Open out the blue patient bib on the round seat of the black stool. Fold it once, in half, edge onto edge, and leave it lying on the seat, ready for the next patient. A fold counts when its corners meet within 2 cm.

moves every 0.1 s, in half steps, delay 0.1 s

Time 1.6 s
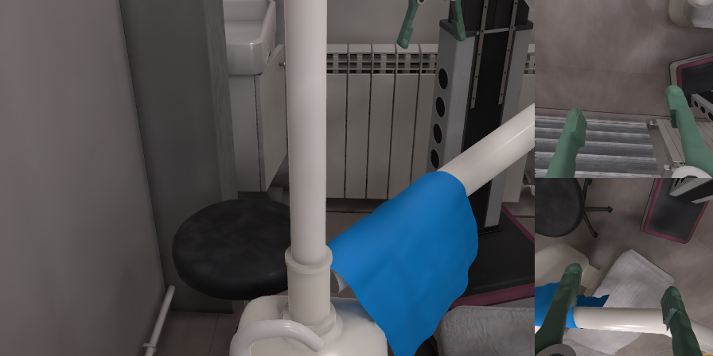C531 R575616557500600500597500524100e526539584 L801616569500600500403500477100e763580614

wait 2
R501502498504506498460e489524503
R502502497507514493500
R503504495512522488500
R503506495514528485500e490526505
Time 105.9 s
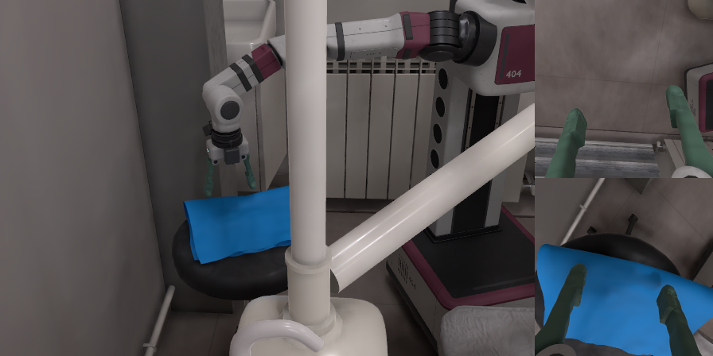C531 R471709579498600501596501529090e519634609 L801688569500600500403500477100e763652614

hold
hold
R500500500
R500502500
R504508498500498500500
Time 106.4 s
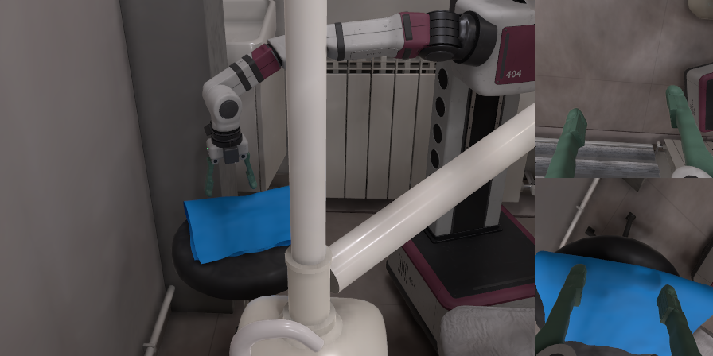C531 R471710580500600500596500527090e519634610 L801688569500600500403500477100e763652614

R507514493
R511518490500498500500
R512520488
R511518490
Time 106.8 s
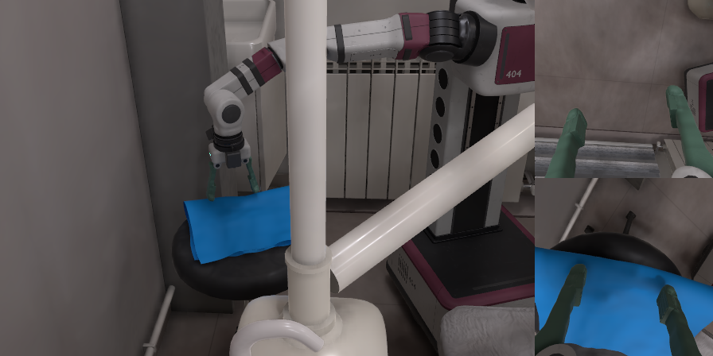C531 R473713579500600500596500528090e519636610 L801688569500600500403500477100e763652614

R510514492500498500500
R505508496
hold
hold
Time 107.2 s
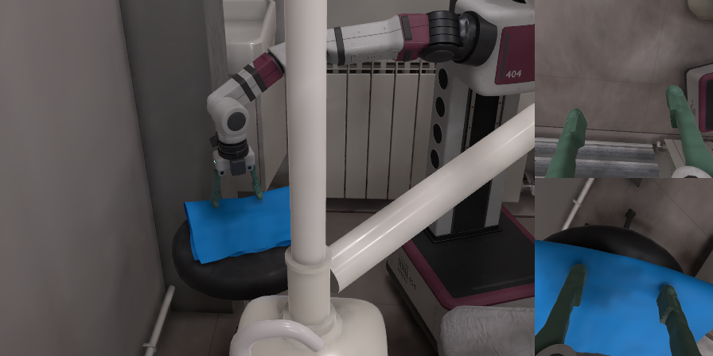C531 R474716577499600500596500529090e519638609 L801688569500600500403500477100e763652614

R500500504500502500500
R499502506
R499502506500502500500
R499502506500504500500
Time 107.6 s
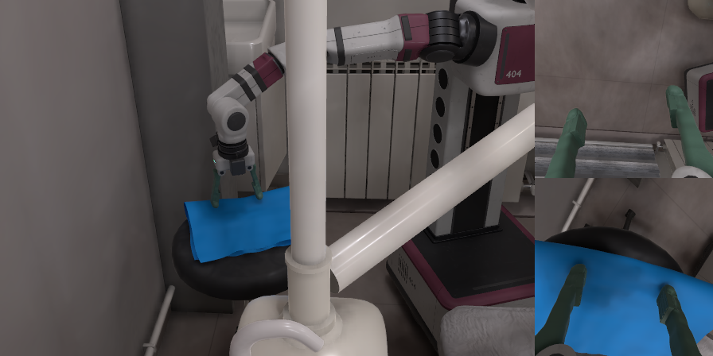C531 R474716578499600500596500528090e519638610 L801688569500600500403500477100e763652614

R499502509500504500500
R499502509500504500500
R499502506500504500500
R500500504
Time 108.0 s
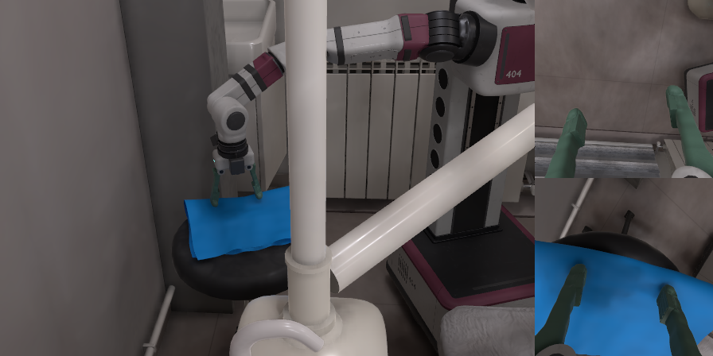C531 R474716579499600500597500525090e519638611 L801688569500600500403500477100e763652614

R500500504500502500500
R499500502
hold
hold
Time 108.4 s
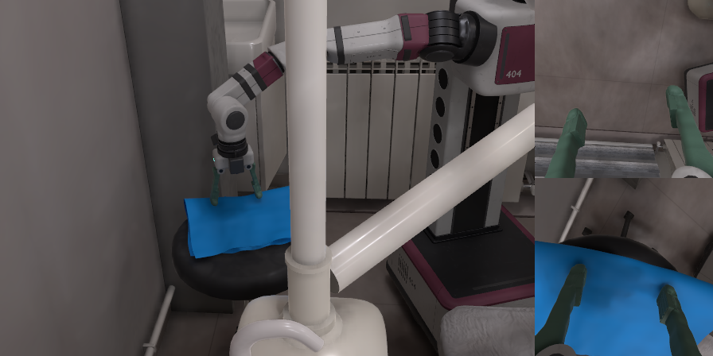C531 R474717580499600500597500524090e519638611 L801688569500600500403500477100e763652614

hold
R497500501500502500500
R495502504500504500500
R495502504500504500500
R495502504500504500500
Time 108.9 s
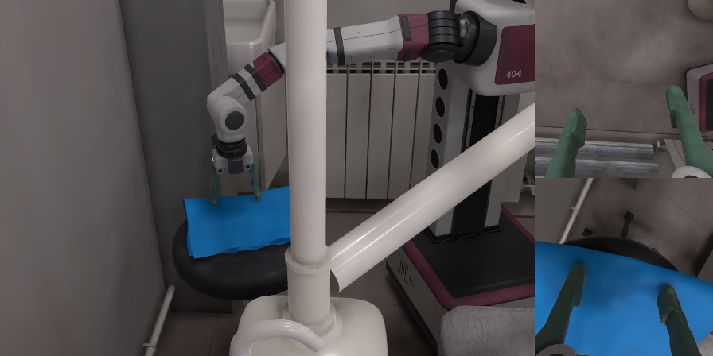C531 R473717580499600500598500522090e519639611 L801688569500600500403500477100e763652614

R495502504500504500500
R495500504500504500500
R498500503
R499500502
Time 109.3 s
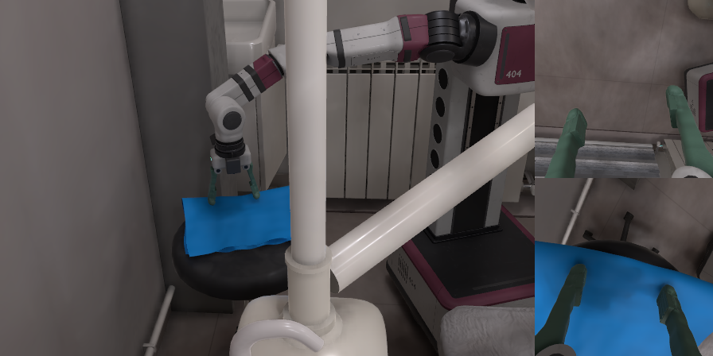C531 R472717581500600500598500519090e519640611 L801688569500600500403500477100e763652614

hold
hold
R500498500
R500496500
R500494500
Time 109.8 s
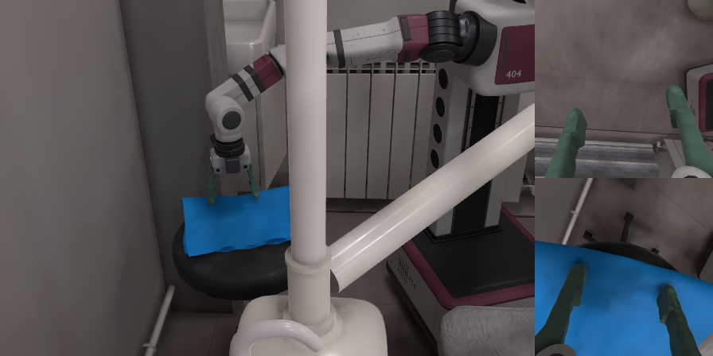C531 R472717581500600500598500519090e519640611 L801688569500600500403500477100e763652614

R500494500
R500492500
R500492500
R500490500
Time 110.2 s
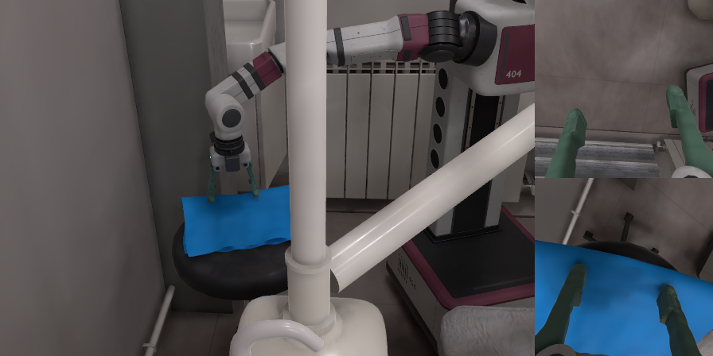C531 R472715581500600500598500519090e519638611 L801688569500600500403500477100e763652614

R500488500
R500486500
R500486500
R500484500
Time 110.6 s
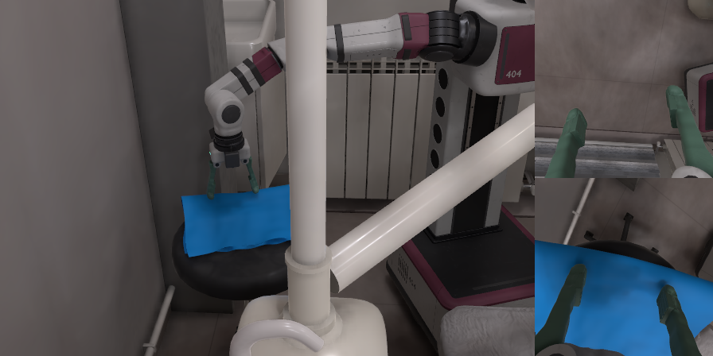C531 R472713581500600500598500519090e519635611 L801688569500600500403500477100e763652614

R500482500
R500486500
R500490500
R500494500
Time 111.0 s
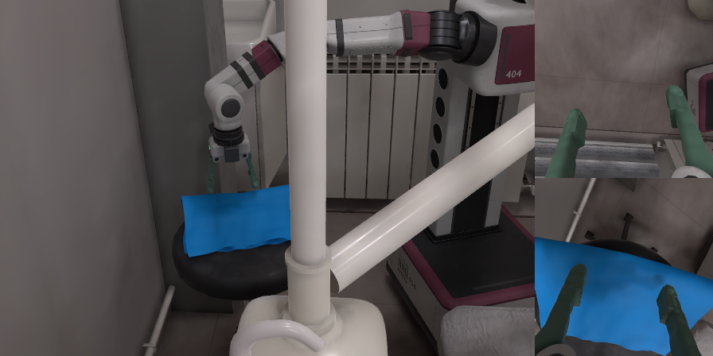C531 R472709581500600500598500519090e519632611 L801688569500600500403500477100e763652614

hold
hold
R497494486493502500510
R493486472484506499500
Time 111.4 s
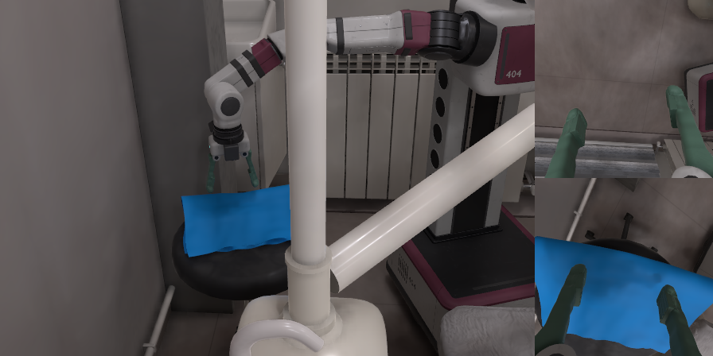C531 R472709581500600500598500519090e519631611 L801688569500600500403500477100e763652614

R490480459474508500500
R486476447468510502500
R485476444466512502500
R486478442466514502500
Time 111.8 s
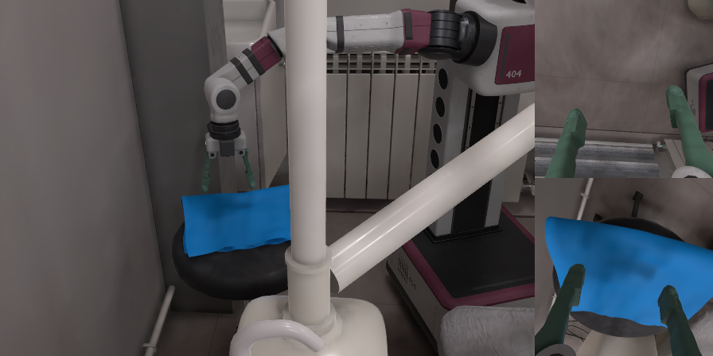C531 R470704573499599483599503513096e519630611 L801688569500600500403500477100e763652614

R486478442468516502500
R486480439469520500500
R487482438473524502500
R488486439475526503500
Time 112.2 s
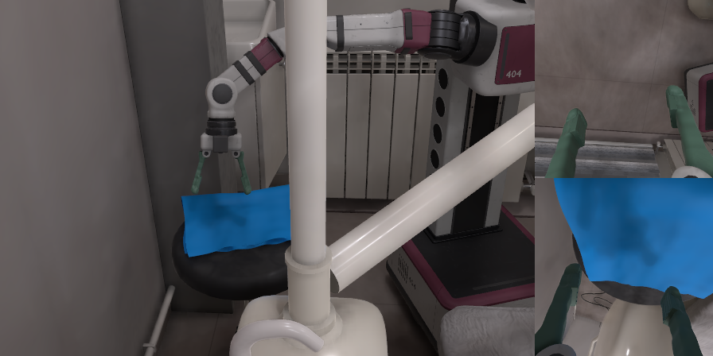C531 R467700560494592460600506499100e519629612 L801688569500600500403500477100e763652614

R487490440481528505500
R486494442483530508500
R487498445485532512500
R490500452486530515500
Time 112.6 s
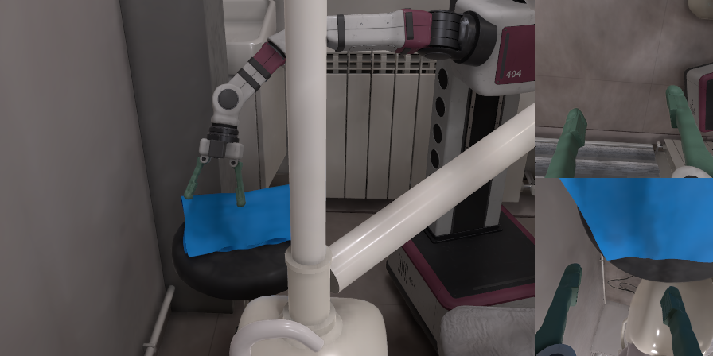C531 R464697546481584449597508476100e519627609 L801688569500600500403500477100e763652614

R494498452483528516500
R497500458482526517500
R499500464481524516500
R500496469477524514500
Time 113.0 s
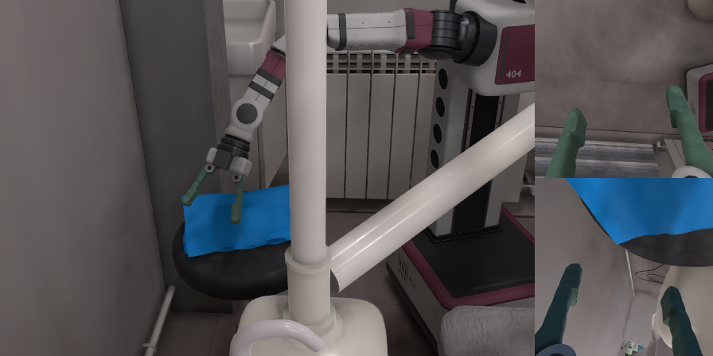C531 R463697536460574446588514454100e519626607 L801688569500600500403500477100e763652614

R503494472474522512500
R505494473472520511500
R507496474471520508500
R509496475469520504500
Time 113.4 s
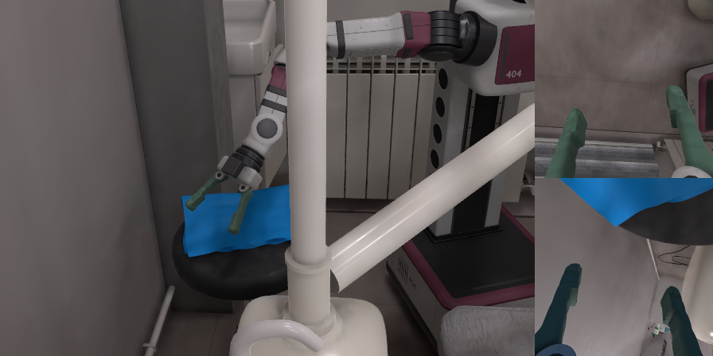C531 R464696529444558442577512437100e519634609 L801688569500600500403500477100e763652614

R509498475470522503500
R507502474472522499500
R509506470473522498500
R508508468473524498500
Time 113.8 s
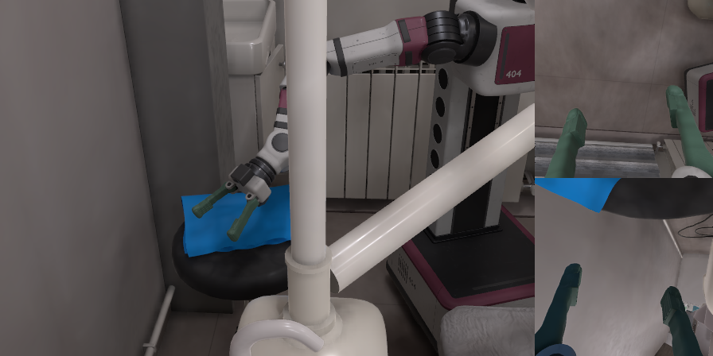C531 R466696524433544440565497424100e520648609 L801688569500600500403500477100e763652614

R509512466474526496500
R509516463478528494500
R511520460482530491500
R512522458486530489500
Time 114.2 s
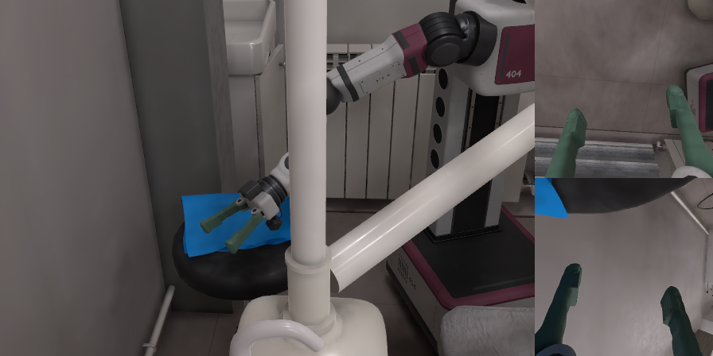C531 R467698516423536447549480415100e527665601 L801688569500600500403500477100e763652614

R513520461491526488500
R513518468495522490500
R509512477496516491500
R507508485497510493500
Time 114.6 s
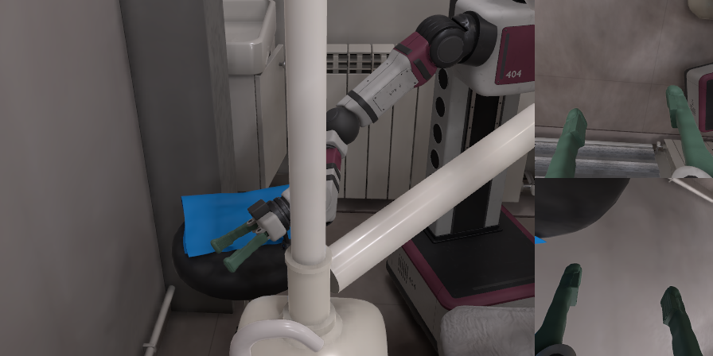C531 R470703507417539461528470409100e536675586 L801688569500600500403500477100e763652615

R503504492499506497500
hold
R500500500
hold
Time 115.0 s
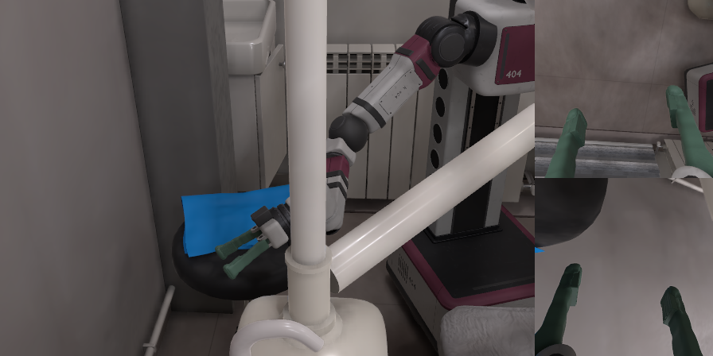C531 R471704505416542465522468408100e539676581 L801688569500600500403500477100e763652614

R499498502500498500490
R499494506500494504500
R497488512499486509500
R496480521502478513500
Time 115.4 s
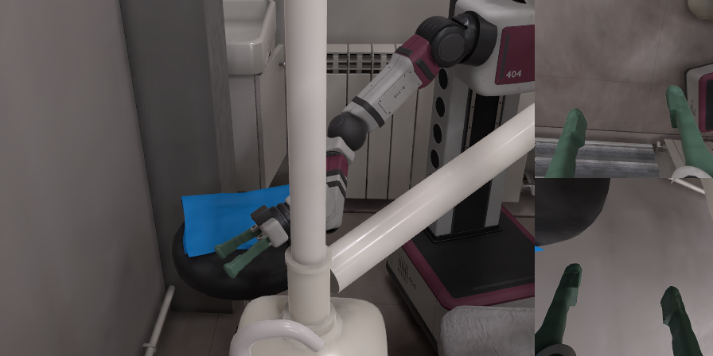C531 R471704506416540463525468408100e538676583 L801688569500600500403500477100e763652614

R495474527504472517500
R497474531507470516500
R500478531510468514500
R500482531514468511500
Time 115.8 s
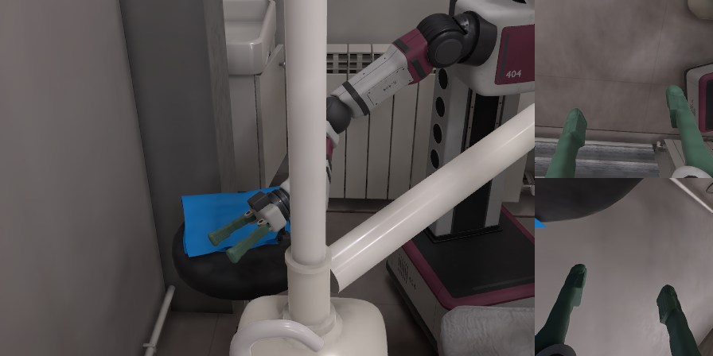C531 R470699511421533449545475414090e530670597 L801688569500600500403500477100e763652614

R501486529518470509500
R501492529522472506500
R500498526525474506500
R501504524525476506500
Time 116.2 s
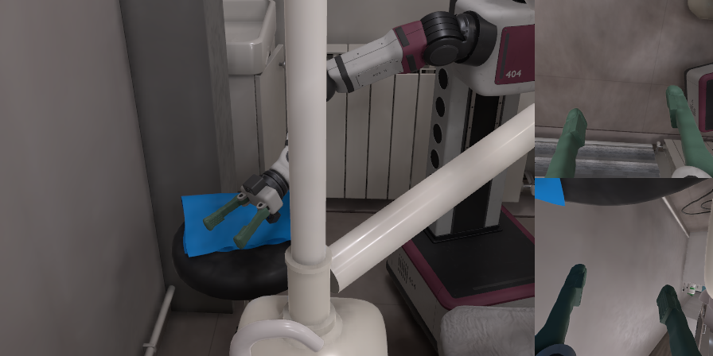C531 R470696518432535436565490425090e523656608 L801688569500600500403500477100e763652614

R501506524526478504500
R500510523529478502500
R502512520531480500500
R502514520529480499500
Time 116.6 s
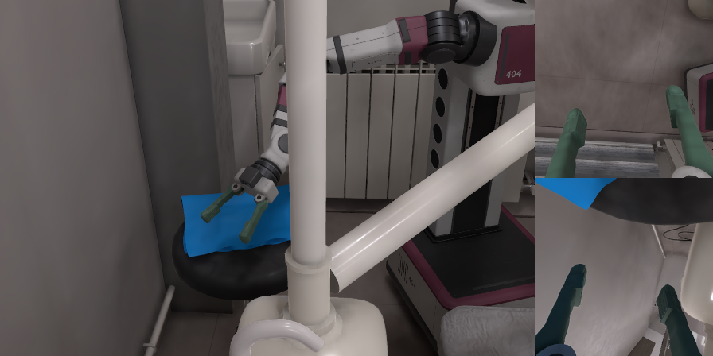C531 R471697523443547433578506438090e520643611 L801688569500600500403500477100e763652615

R504514521529480499500
R504512521528480496500
R505512519528478493500
R506512520526476492500
